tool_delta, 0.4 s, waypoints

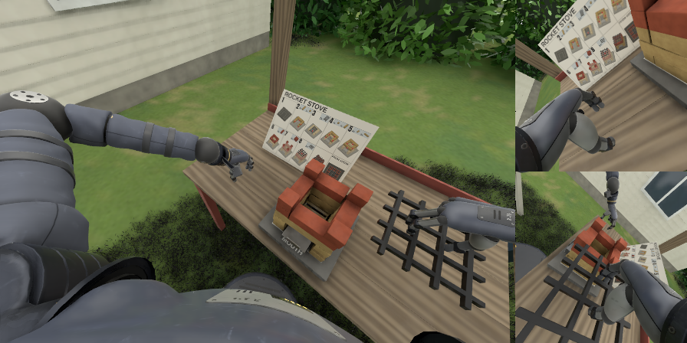R 388 397 114, 2 100 0, -78 1 63, 53, tips 15 12 125, 24 81 126, 7 81 126, -10 43 56, -22 42 51. L -63 541 400, -1 100 0, -67 -1 -74, 61, tips 15 -8 124, 23 -85 125, 6 -85 126, -10 -40 66, -22 -39 59. Base. Camera 1465, 0 80 60, 100 0 0

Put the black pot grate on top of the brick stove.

R508617475499501501485t503536491i498482497m499481495r500500500l500500500 L499501500500500500501t500500500r500500500l500500499
